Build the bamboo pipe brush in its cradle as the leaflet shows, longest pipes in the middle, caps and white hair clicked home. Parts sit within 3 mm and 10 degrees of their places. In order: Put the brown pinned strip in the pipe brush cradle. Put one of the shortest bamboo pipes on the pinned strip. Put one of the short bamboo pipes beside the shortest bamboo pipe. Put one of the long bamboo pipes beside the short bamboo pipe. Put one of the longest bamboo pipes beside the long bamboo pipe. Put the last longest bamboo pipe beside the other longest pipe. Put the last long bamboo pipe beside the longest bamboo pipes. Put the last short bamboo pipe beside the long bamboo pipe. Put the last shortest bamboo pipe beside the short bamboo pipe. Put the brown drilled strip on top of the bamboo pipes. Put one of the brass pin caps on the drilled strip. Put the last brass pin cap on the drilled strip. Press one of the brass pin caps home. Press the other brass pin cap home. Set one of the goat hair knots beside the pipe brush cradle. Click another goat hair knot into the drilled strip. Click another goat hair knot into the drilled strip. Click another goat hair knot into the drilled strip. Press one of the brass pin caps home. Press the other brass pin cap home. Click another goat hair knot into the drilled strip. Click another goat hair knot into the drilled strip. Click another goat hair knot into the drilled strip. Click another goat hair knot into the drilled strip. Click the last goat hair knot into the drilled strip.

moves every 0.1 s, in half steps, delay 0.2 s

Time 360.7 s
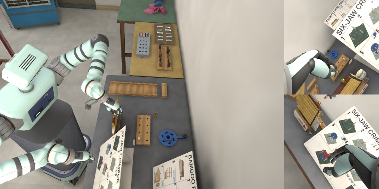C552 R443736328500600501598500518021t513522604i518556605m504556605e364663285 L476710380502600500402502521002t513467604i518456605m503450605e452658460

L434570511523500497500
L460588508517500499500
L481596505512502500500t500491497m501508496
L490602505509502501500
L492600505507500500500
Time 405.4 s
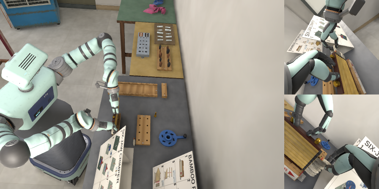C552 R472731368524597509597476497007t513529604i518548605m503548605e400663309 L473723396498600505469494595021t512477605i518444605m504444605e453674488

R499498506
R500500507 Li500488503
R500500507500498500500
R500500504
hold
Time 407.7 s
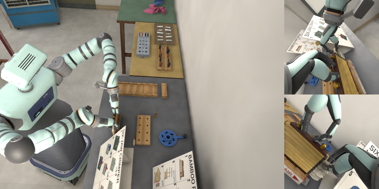C552 R473731373524597509597476498005t510530604i517547605m503548605e402663313 L473723396498600506469494595021t512477605i518445605m504444605e453674488

R500500493 Li501484502
R498500492 L498512499
R498500492 Li501486502
Li501487502
hold
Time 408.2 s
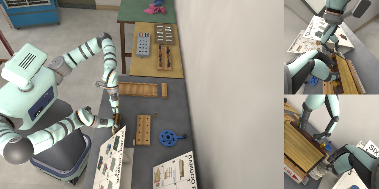C552 R472732372524597509597476499005t513530604i517547605m504547605e402664312 L473723397498600505469495595022t512477605i518442605m504444605e453674488

Li501488502
Rt503521491i500486494m500492496
Rt501507498i500495499m500497499 Li501489502
Rt500499500i499500500m500501500
Rt499499500i499501500
Rt499498500i499501500m500502500
Rt499498500i500502500m500503500 Li501488501
Rt499495500i499505499m500506500
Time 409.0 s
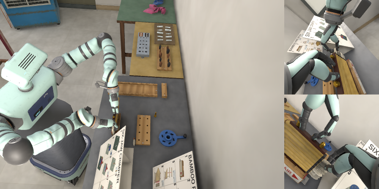C552 R472732372524597509597476499009t513528604i518550606m503549605e401664311 L473723396498600505469495595021t512477605i518443606m504444605e453674488

Rt500495500i500507499m500506500 Li501488501
Ri500505500
Rt500499500
R498494499m500501500 L498510499
R495478497 L498492499i501489501
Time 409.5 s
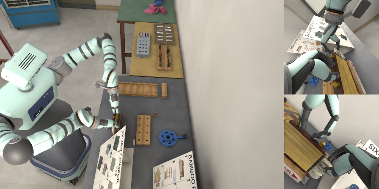C552 R472732372524597509597476499020t513523604i517556605m503555605e401664311 L473723396498600505469495595021t512477605i518444605m504444605e453674488

R489462491 L502474497503502499500
R473462472500498504500 L521460480501508498500i500497500
R458470451498494508500e450476463 L543460465498516499500i499508499
R452492433495492509500e447488453 L560478455496522500500i499510499
R453514424493492512500 L574500449494524499500
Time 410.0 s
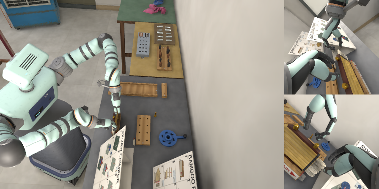C552 R469725367522597509598478500021t513523604i517557606m503556605e396660308 L477717393498600506473494596026t512477605i518434606m504444605e453673486

R452524421493490515500 L575522447492524498500e535536428
R450526420493490515500 L567538447492522498500i500502500
R449524422494490513500 L550556453495518497500
R449524422494490513500 L533574462495512497500
R452522426492492514500 L521586470497508498500
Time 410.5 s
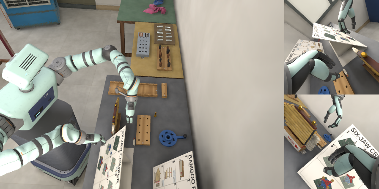C552 R455730347511599505599489510021t513523604i517557606m503556605e380660294 L496722379499600501495499600021t512478605i518444606m504444605e461680468

R457520436493494512500 L513590475497506498500
R468516452495494509500 L507586476497504498500
R478512468498496508500 L505578480499504497500e505548468
R489504484e494500499 L504560486499504497500e503536472
R496500495499500502500 L504538490
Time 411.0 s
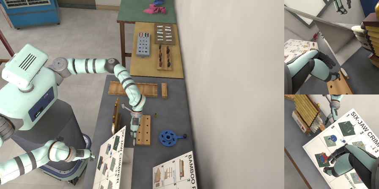C552 R444735330502600501599498517021t513523604i517557606m503556605e365665284 L501745371499600498502502600021t512477605i518444606m504444605e465696458

L499518497
L497504501
hold
hold
hold
hold
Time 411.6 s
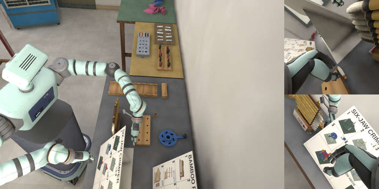C552 R443736328500600501599500517021t513523604i517557606m503556605e363665284 L501753369500600498504502600021t512477605i518444606m504444605e466701454

R498496503 L498498503
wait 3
L498500499t501505500i500495500m500496501
L498504496499500502500t501510500i500489500m500490501
L497508498t500515499i500485499m500485500
L497508501t500515500i500486500m500486500
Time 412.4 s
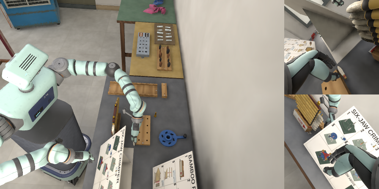C552 R443736329500600501599500517021t513523604i517557606m503556605e364664284 L502753369500600498504502600023t512478605i518443606m504443605e466702454

L499508502
L499508502
L499508502
L497508501
L496508502
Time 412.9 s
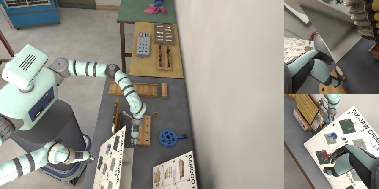C552 R443736329500600501599500517021t513523604i517557606m503556605e364664284 L502756368499600498504502600057t513496605i518426606m504426606e466704453

L496508502
L499508502
L497506501
hold
hold
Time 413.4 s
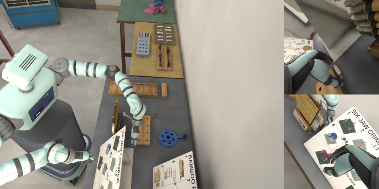C552 R443736329500600501599500517021t513523604i517557606m503556605e364664284 L502759368500600498503502600058t513496605i518426606m504426606e465705453

R496496502
hold
L499498502
R499498502 L499504502
L497510501
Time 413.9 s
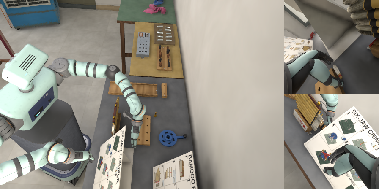C552 R443735329500600501599500517021t513523604i517557606m503556605e363664284 L502760368500600498504502600058t513496605i518426606m504426606e465706453

L497510501
L499506502
L499502502
L497500501
L497500501
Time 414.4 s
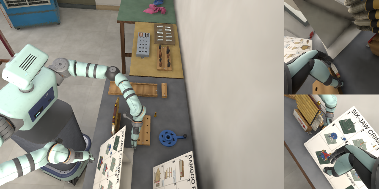C552 R443736329500600501599500517021t513523604i517557606m503556605e364664284 L502762368499600498504502600058t513496605i518426606m504426606e465707453

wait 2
Lt500498500i500503500m500505500
hold
Lm500505500
Lt500497500i500503500m500505500
Li500503500m500505500
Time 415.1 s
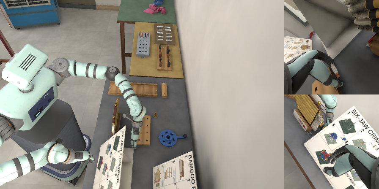C552 R443736329500600501599500517021t513523604i517557606m503556605e364664284 L502763368500600498504502600055t513497605i518428606m504429606e465708452

Li500503500m500505500
Lt500497500i500504500m500506500
Li500504500m500506500
Lt500496500i500505500m500506500
Lt500501500i500506500m500501500
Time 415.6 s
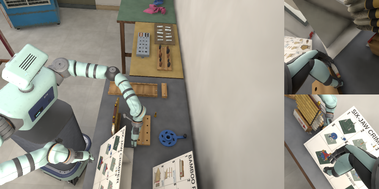C552 R443736329500600501599500517021t513523604i517557606m503556605e364664284 L502763368500600498504502600049t513496605i518432606m504437606e465708452

Li500506500
L498498503
Lt500495500i500502499m500503499
Lt501491500i500502499m500505499
Lt501492500i500503499
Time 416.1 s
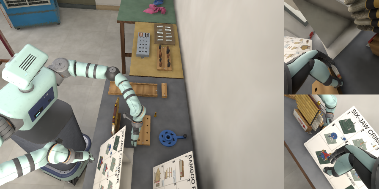C552 R443736328500600501599500517021t513523604i517557606m503556605e364664284 L502763368500600498504502600045t512496605i518439606m504439606e465708452

Li500504499
Li500505499m500506498
Lt500493499
Lt500493500
L497498501
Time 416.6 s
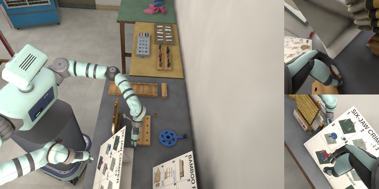C552 R443736328500600501599500517021t513523604i517557606m503556605e364664284 L502763368500600498504502600041t513494605i518441605m504439606e465708452

L496498500
L492496498t500492500m500507499
L485494498
L481492500t501493500m500505499
L481490505t501494500i499501500
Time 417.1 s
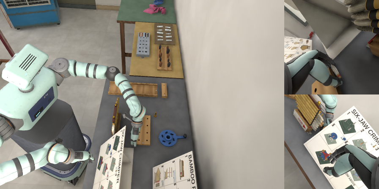C552 R443736329500600501599500517021t513523604i517557606m503556605e364664284 L501763367499600498504502600039t512493605i518443605m503441605e465708452

L485490505
Lm501504499
hold
hold
L500488523e501490514
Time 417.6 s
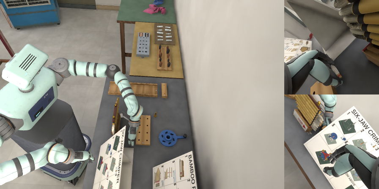C552 R443735329500600501599500517021t513523604i517557606m503556605e363664284 L498761368500600498503502600039t513494605i518442605m503441606e466706455

L501480548
L502476569
L504478585t500493500i500502500
L503484595t500492500i500503500
L503492603
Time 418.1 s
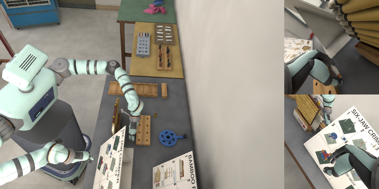C552 R443736328500600501599500517021t513523604i517557606m503556605e363665284 L498758376500600498503502600039t513494605i518442605m503441606e465703463

L502496604e478494574
L502496604e474492569
L500496603e472494565
L500496603
L502498600
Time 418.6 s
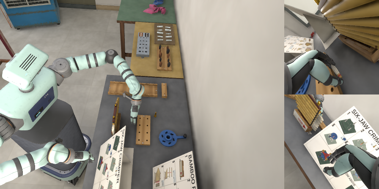C552 R443736329500600501599500517021t513523604i517557606m503556605e363665284 L500757404500600497503503600039t513493605i518442605m503441606e460701486

L502498593
L500498573
L499496548
L499496525t500493499i499502499
Lt500494500i499501500
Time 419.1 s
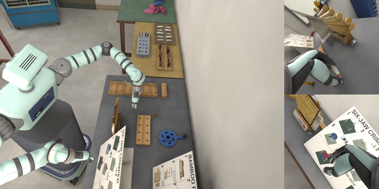C552 R443735329500600501599500517021t513523604i517557606m503556605e364665284 L501756429500600497504503600039t513493605i518442605m503441606e451699501

hold
hold
hold
hold
L498496499
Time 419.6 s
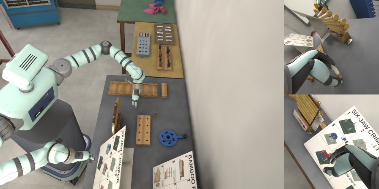C552 R443736329500600501599500517021t513523604i517557606m503556605e364665284 L501756432500600498504502600039t513493605i518442606m503441606e450699502

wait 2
L489494519
L476492539
L457490551
L438490551t500493500i500502499
L423492537500502500500i500503499
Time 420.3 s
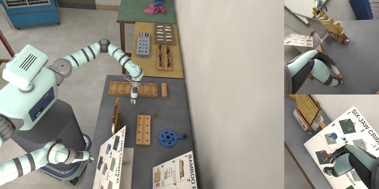C552 R443736329500600501599500517021t513523604i517557606m503556605e364665284 L498756437500600498503502600039t513493605i518442606m503441606e447697506

L414494522t500491499i500504499m500506498
L408496509501502503500
L405498503501504503500
L404498495
L406498485499504502500
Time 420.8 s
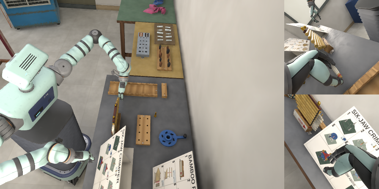C552 R443736329500600501599500517021t513523604i517557606m503556605e364665284 L476755445501600498505502600038t513493604i518443605m503441606e432688517

L417500463t500493499i499504499m501505499
L433502440t500495500i500504500m500504500
L458502423t499499501i500499501m500500501
L482500442499502502500t499496501i500502501m500503501
Lt499495501i500503501m500504501
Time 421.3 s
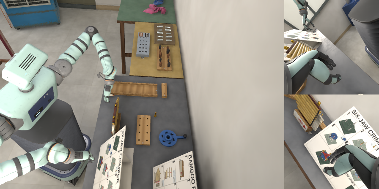C552 R443735329500600501599500517021t513523604i517557606m503556605e364665284 L456755438500600498507502600023t513484604i517448604m503448604e426684520

L498498496t500494500i500505500
Lt500493500i500506500m500505500
L497496501t500493500i500506500m500506500
Lt500494500i500506500
L498498499t500494500i500505500m500504500
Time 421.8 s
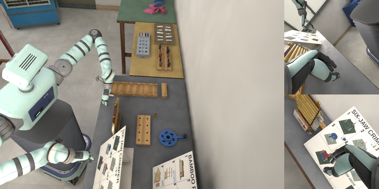C552 R443735329500600501599500517021t513523604i517557606m503556605e364665284 L454756430499600498508502600013t513477605i518452606m503453606e432688518

L498496503t500499500i500496500m500492500
L500488519t500506500i500487500m500489499
L504480535503502499500t500509499i500485500m500484500
L509480557510504499500t500508500i500489499m500490500
L514486569515506498500i500494499
